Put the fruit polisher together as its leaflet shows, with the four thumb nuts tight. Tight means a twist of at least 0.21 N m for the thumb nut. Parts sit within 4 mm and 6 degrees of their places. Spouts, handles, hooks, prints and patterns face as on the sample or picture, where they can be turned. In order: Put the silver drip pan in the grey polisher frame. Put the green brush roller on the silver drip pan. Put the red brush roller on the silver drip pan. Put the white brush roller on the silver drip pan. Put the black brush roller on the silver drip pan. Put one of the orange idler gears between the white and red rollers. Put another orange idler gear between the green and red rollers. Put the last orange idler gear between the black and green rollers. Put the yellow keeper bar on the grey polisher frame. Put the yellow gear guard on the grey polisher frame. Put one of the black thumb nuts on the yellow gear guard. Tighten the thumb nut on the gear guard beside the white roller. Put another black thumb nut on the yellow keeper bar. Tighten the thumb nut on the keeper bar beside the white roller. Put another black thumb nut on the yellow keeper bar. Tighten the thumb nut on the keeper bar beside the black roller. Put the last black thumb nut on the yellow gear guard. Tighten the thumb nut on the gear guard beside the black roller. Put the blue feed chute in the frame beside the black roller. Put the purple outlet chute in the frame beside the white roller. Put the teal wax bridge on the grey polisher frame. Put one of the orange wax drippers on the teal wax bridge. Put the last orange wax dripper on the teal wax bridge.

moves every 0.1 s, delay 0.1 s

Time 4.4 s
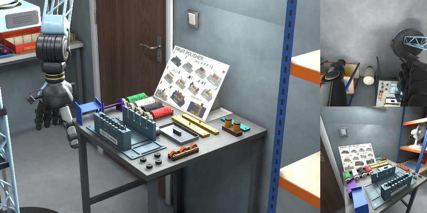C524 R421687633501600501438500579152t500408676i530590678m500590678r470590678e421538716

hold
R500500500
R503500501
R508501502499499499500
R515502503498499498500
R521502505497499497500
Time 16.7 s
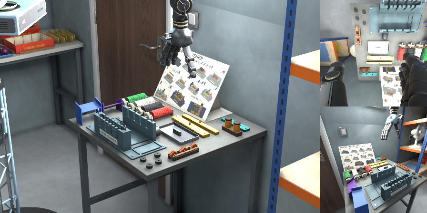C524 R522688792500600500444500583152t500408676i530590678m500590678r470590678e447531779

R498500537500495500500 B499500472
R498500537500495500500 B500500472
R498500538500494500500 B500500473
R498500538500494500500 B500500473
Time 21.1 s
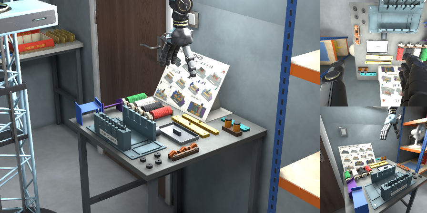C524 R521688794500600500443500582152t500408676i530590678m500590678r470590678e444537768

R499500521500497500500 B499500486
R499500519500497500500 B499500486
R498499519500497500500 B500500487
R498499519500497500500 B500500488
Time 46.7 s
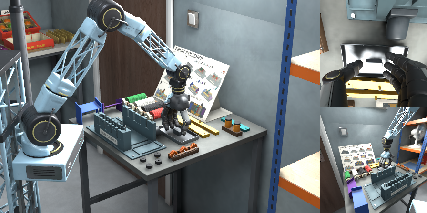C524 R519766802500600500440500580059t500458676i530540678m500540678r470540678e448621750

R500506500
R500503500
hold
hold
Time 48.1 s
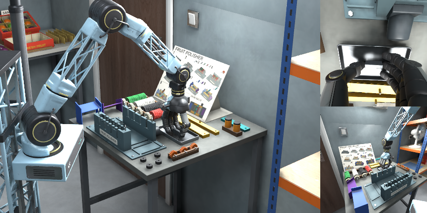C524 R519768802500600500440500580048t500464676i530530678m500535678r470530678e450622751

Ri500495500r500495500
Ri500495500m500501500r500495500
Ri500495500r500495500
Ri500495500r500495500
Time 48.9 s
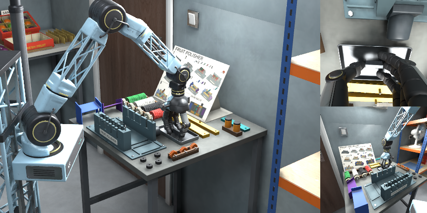C524 R519768802500600500440500580049t500464676i530519678m500537678r470519678e450622751

Ri500495500r500495500
Ri500495500r500495500
Ri500495500r500495500
Ri500495500r500495500
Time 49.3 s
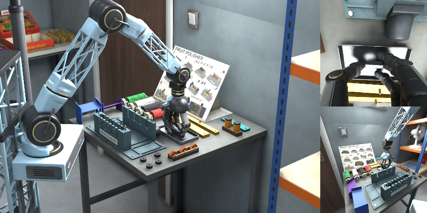C524 R519768802500600500440500580049t500464676i530513678m500537678r470513678e450622751

Ri500495500r500495500
Rt500504499i500499499m500499500r500499499
Rt500510497i500497498m500496499r500497498
Rt500515496i500495497m500493499r500495497
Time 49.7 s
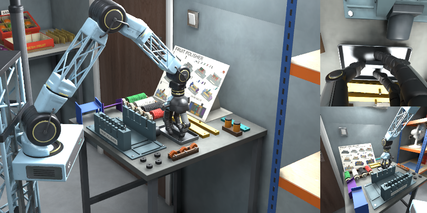C524 R519768802500600500440500580048t500465676i530509678m500537678r470509678e450622751

Rt500515496i500495498m500491499r500495498
R500496499t500512497m500490499
R500489499i500497499m500488498r500497499
R500477500m500486498
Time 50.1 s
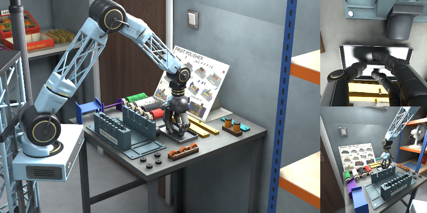C524 R519767802500600500440500580045t500471675i530504675m500539678r470504675e450622751

R500464501t500510497i500498500m500485497r500498500
R499453501
R500446500
R495448500
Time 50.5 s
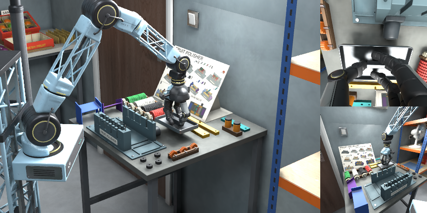C524 R519752802500600500440500580045t500471675i530502675m500539678r470502675e444617748

R486457499
R471468499
R453477498
R441484497
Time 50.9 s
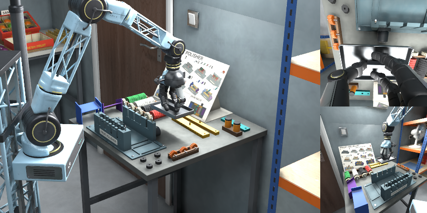C524 R511736802500600500440500580045t500471675i530502675m500539678r470502675e432610743

R436489497
R436491497
R434491497
R436491496
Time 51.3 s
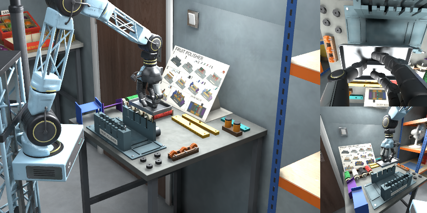C524 R486732800501600500440501580045t500471675i530502675m500539678r470502675e413603737

R442493497
R455501498
R469513499
R482521500500500502500
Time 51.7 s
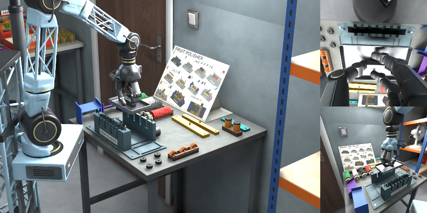C524 R464731798501600500440501580045t500471675i530502675m500539678r470502675e396599730

R492521500
R498516499i500499500m500484497r500499500
R500510499
R500505500
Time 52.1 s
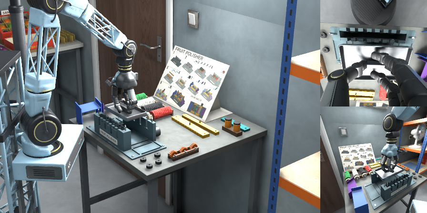C524 R461739798500600500440500580045t500471675i530501675m500539678r470501675e398600732

hold
R500500500
hold
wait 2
R502500496502500501500
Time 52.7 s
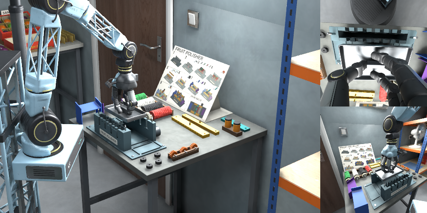C524 R461740798500600500440500580045t500471675i530501675m500539678r470501675e399600732

R504502493504500501500
R504505492504500502500
R502510494503500502500
R501519497
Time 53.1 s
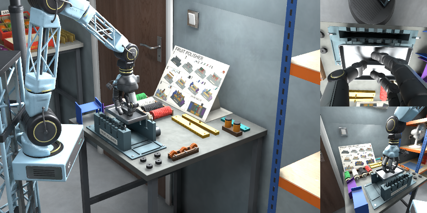C524 R462741796498600504440496580045t500471675i530501675m500539678r470501675e399600731

R501528498
R500534500e527506508
R500535500
R500532499
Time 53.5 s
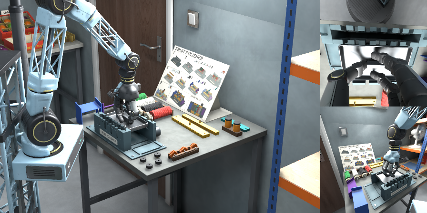C524 R462751796497600505440494580045t500471675i530501675m500539678r470501675e406601734

R499529500
R499523500t500510498m500483496
R500515500
R500508499
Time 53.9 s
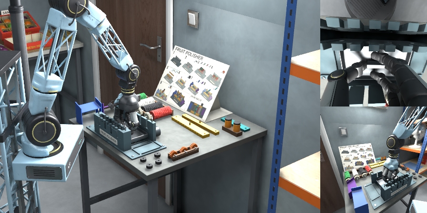C524 R462764796497600505440494580045t500471675i530501675m500539678r470501675e417604738

R500505499
hold
hold
hold
